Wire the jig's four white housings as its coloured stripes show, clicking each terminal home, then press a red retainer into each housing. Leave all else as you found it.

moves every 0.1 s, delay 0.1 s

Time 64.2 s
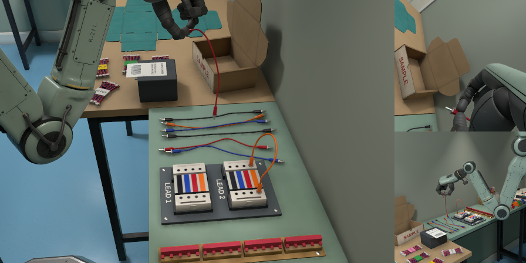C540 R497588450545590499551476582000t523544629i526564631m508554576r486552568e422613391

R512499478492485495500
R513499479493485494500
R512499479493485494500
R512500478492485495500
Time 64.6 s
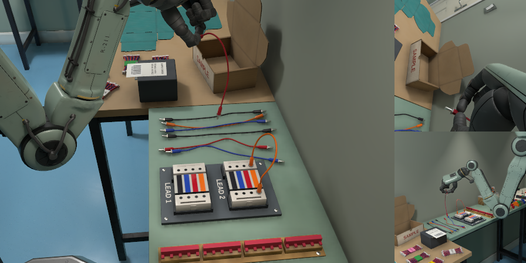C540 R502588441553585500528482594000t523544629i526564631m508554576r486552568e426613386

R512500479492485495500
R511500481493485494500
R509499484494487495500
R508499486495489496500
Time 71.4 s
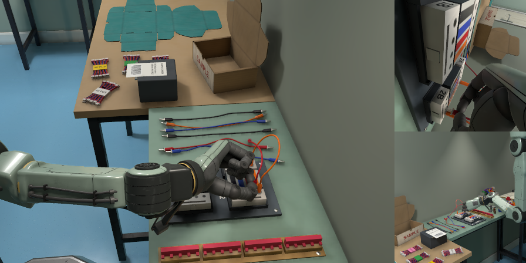C540 R530638381591540499500502600000t523543629i525564631m508554576r486552568e397617373

R497503500
hold
R499502499t501506497i501495497m500500499
Ri501494497
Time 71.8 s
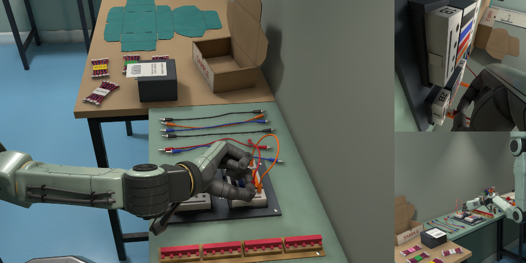C540 R529638381592540499500502600000t523543629i525564631m508554577r486552568e396617373

R499502500t501507496i501493496
Rt502508496i502492495
Rt502509496
hold
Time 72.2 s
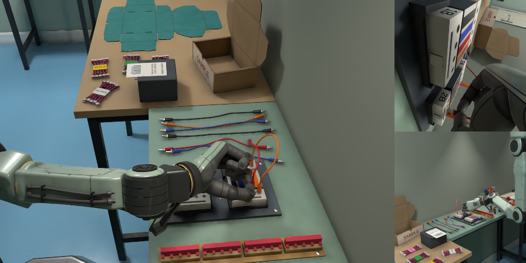C540 R529638381592540499500502600000t523544628i525564631m508554576r486552568e396617373

hold
Ri501491495
Rt502510495i502489493
R499504499t503516491i503483489m500500501
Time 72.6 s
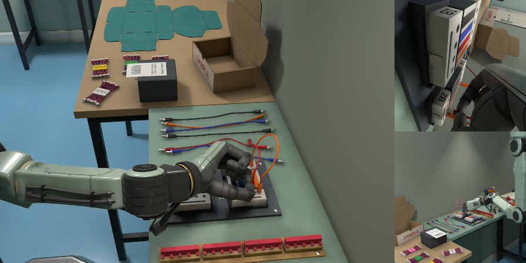C540 R529638381592540499500502600000t523544629i525564632m508554576r486552568e396617373

R500506500t503519489i503480486
R499509499t504519489i501478484
R499510499t505520489m500500499
R500511500i504479485
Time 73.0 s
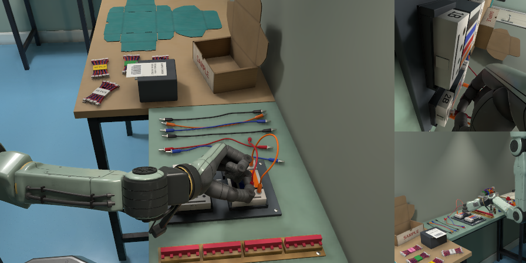C540 R529640381592540499500502600000t521545628i525564632m508554577r486552568e396617373

R500513500
R499515500
R499515500
R499517500
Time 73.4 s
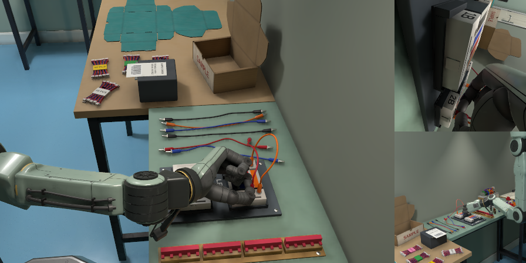C540 R529642381592539499501502600000t521545628i525565632m508554576r486552568e396616373

R499518500500500502500
R499514501
R499510501
R499507501
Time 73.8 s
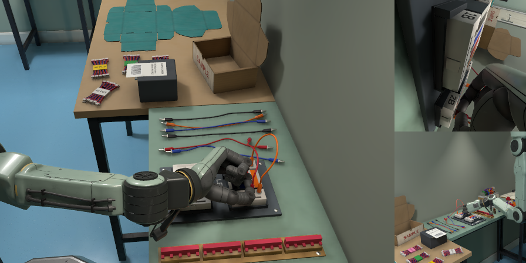C540 R529642381592540499501501600000t521545628i525564632m508554576r486552568e396617373

R499505501
hold
R499505500
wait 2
R499503500t502510495i502489494
R499502501t500501500i500499500
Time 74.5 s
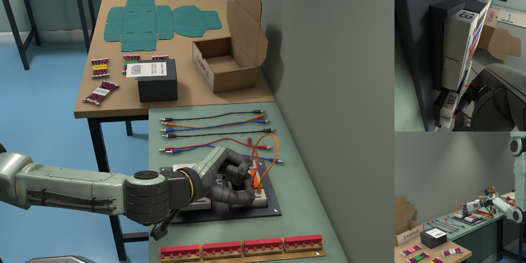C540 R529642381592540499501501600000t521545629i525564632m508554576r486552568e396617373

R499501501t500499500i500501500
R498501500t500499500
R494497500500501501500t500499500i500501500
R489491501501502503500t500499500i500501500
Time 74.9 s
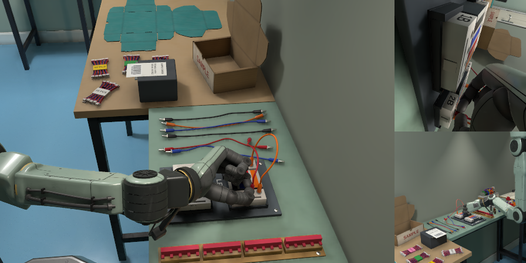C540 R528642381591541499501502600000t521544629i525566632m508554576r486552568e396617373

R484483503503504508500t500495499i499505499m500500501r500500501
R483480505504505512500t501492500i499509499m500499506r500498505
R488486510506507513500t501494500i499508499m500499507r500497508
R494494515508509513500t501498500m500500507r500497508
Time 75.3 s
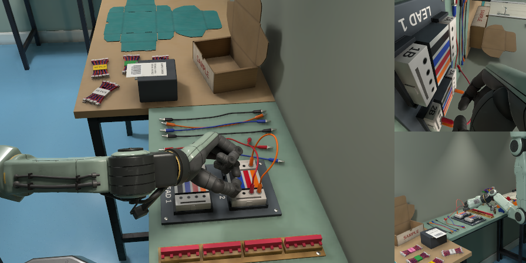C540 R521635383585553495508497600006t521538628i524572631m508553579r486550571e391616374

R498499519508510512500t501501500m500500507r500499506
R499502520508510511500m500499506r500500504
R500503521509511510500m500499505r500500503
R500505521510511510500
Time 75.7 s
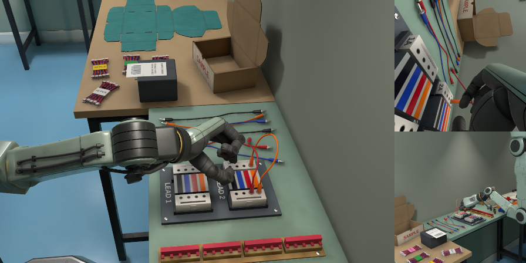C540 R520636392571570489527487595007t522538628i524575631m508552588r486548579e391616372

R500505521510511510500
R501504520510512510500
R501504520510512510500
R501504519510511509500
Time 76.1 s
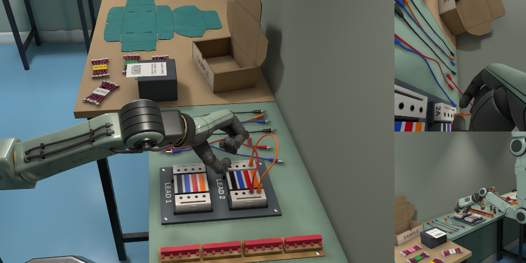C540 R520638400558580489544480587007t523538629i524575631m508552589r487548580e393616371

R501503517510511509500
R501501516509512510500
R502501515509512509500
R502501515510512509500
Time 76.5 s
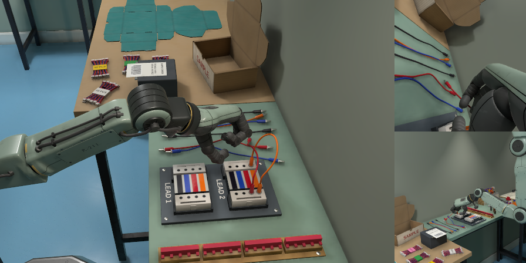C540 R519640409542590492564476573007t523538629i524575631m508552589r487548580e398617371

R502501513509512509500
R503501512509513509500
R505500512509513508500
R507499511509513508500
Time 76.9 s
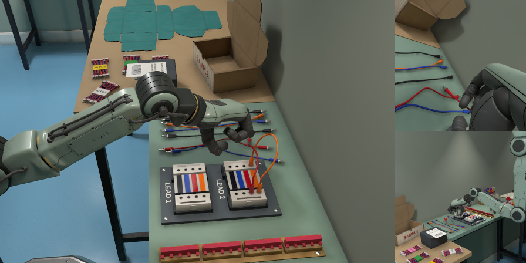C540 R520640414530595498579477557007t523538629i524575631m508552589r486548580e402617371

R507500510508514508500
R509500509508514507500
R510500508508514506500
R511500507508514507500
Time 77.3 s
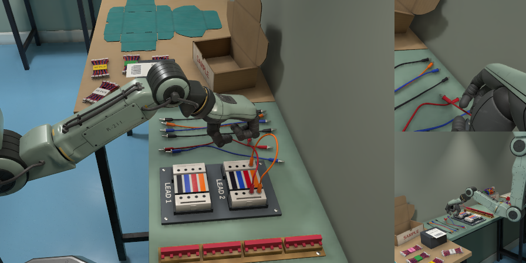C540 R523640419519598505591481536007t523538629i524575631m508552589r486548580e408617374

R511499507508514507500
R511501506507515506500
R511503505508515506500
R510506505509514507500
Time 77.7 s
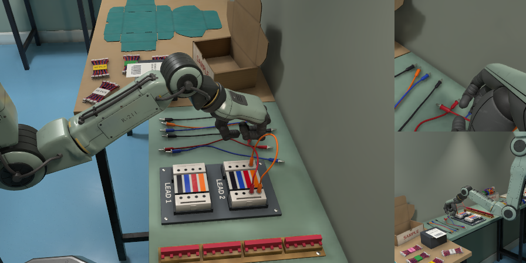C540 R528641422510599513599488512007t523538629i524575631m508552589r486548580e416616377

R508509504509513506500
R506512503508511506500
R504510502506507505500
R502508501504504503500
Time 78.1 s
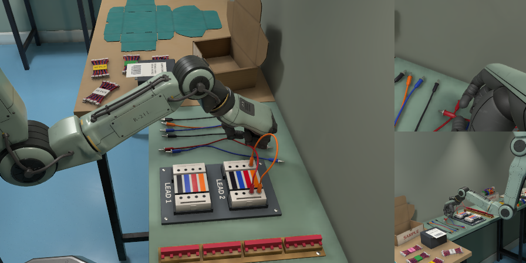C540 R531646424503597526600499492007t523538629i524575631m508552589r487548580e421615378

R500504500502502501500
hold
R500500500
hold
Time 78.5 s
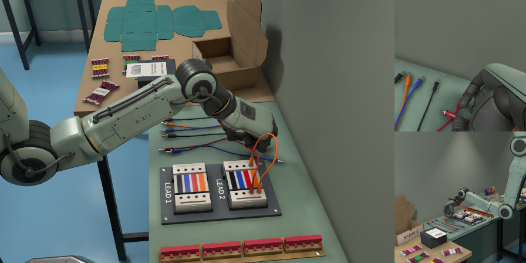C540 R531647424503596527600500490007t523538629i524575631m508552589r487548580e421615378

R500501501499501500500
R501502505496502501500
R502504509492504502500
R503505512490505502500
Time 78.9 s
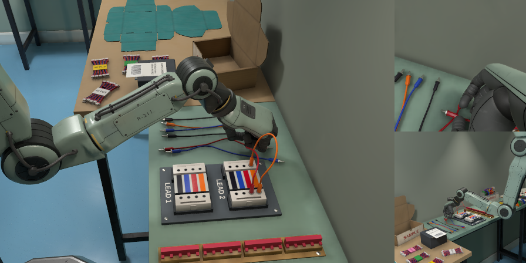C540 R532648426502598521599500487007t523538629i524575631m508552589r486548580e423614381

R502505511490505501500
R501505505494503501500
R499507499
R499506497500500500500
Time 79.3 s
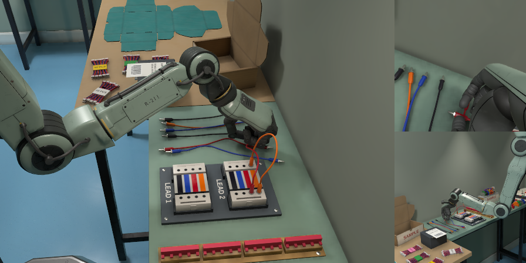C540 R532650429502599512598501482007t523538629i524575631m508552589r486548580e426613384

R500504498
hold
hold
hold
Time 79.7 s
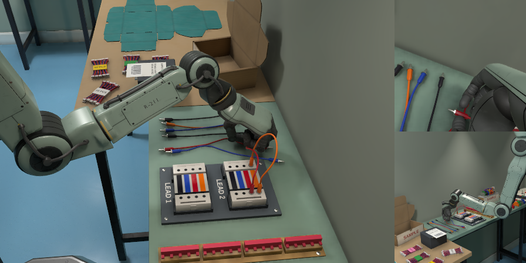C540 R532652428502599512598500482007t523538629i524575631m508552589r487548580e426613384

Rt500501500i500498499
Rt499504500i500494499
Ri500495500
Rt500504500i501495500
Ri500495500
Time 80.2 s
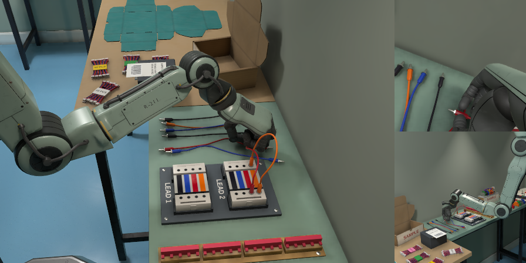C540 R532652428502599512598500482000t522541629i524570631m508552589r487548580e426613383

Rt501503500i501495500
Rt500503500i500495500
Rt500504500i501495500
Rt500500499i500499499
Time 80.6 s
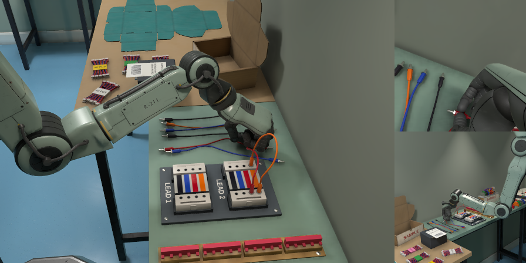C540 R532652428502599512598500482000t522544629i525565631m508552589r486548580e426613383

Rt501502498i501498498m500500499r500500499
Rt501504497i501496496m500499496r500500496
hold
Ri500496498m500500496r500500496
